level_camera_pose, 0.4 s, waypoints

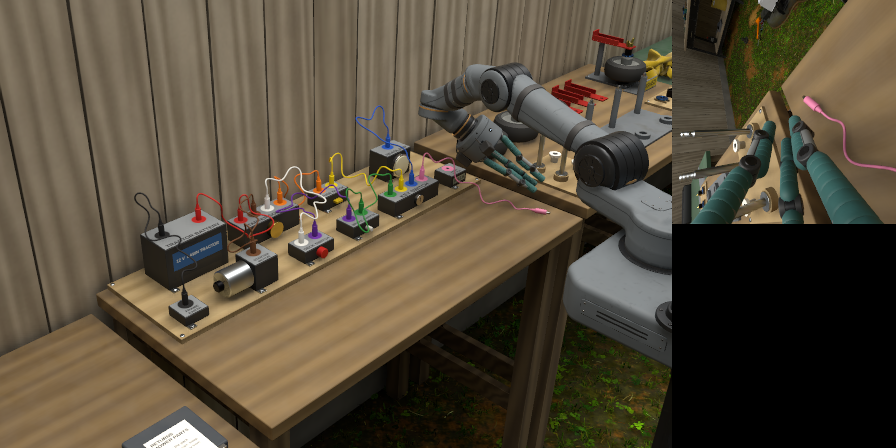R 474 873 1719, 80 57 -19, -48 41 -77, 21. Base. Camera 937, 0 50 87, 100 -1 0
R619718680580557481452541423021 B500500500

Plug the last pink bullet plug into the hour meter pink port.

R620721680580557481453541422021
